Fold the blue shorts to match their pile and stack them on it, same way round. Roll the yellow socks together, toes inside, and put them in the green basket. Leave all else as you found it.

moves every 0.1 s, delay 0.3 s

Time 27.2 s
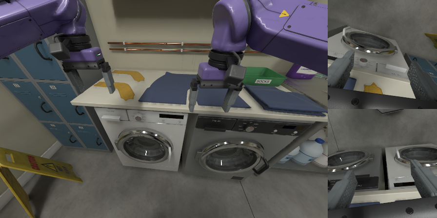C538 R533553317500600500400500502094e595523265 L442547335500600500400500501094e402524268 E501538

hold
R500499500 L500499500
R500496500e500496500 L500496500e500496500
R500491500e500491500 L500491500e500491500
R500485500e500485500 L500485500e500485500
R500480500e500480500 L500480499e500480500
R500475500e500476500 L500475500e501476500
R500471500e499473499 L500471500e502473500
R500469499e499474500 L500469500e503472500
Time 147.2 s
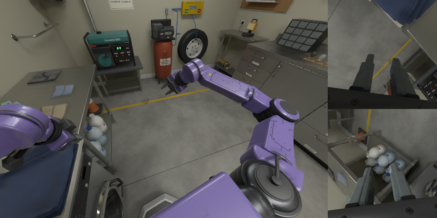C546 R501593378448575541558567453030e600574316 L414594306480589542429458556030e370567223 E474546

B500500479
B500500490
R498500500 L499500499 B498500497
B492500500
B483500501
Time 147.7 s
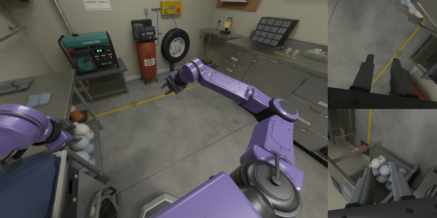C546 R500593378448575541558567453030e600574316 L413594306480589542429458556030e370567222 E474546

B473500501
B464500500
B456500500
B450500500
L500500499 B443500500
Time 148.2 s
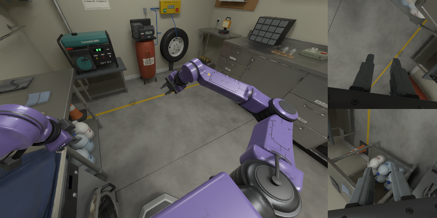C546 R500594378448575541558566453030e599574317 L413594305481589542429458556030e369567223 E474546

B437500500
B432500500
B429500500
B426500500
B425500500
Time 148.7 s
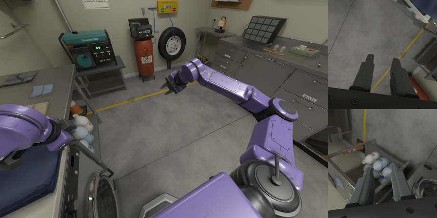C546 R500593378448575541558567453030e600574316 L413594306481589542429458556030e370567222 E474546

B425500500
B425500500
B427500500
B430500500
R500500500 B434500500
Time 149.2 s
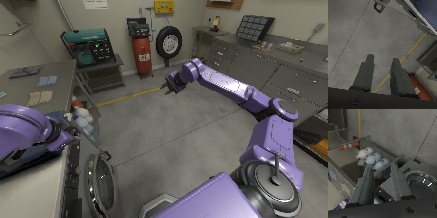C546 R500593378448575541558567453030e598574320 L413594306480589542429458556030e368567226 E474546

B439500500
B445500500
B452500500
B459500500
B468500500
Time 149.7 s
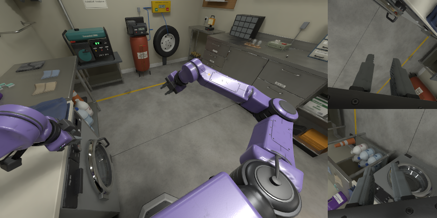C546 R500593378448574541558567454030e599574317 L413594306480588542429457556030e369567223 E474546

B476500500
B485500500
B494500501
B499500505
B501500511
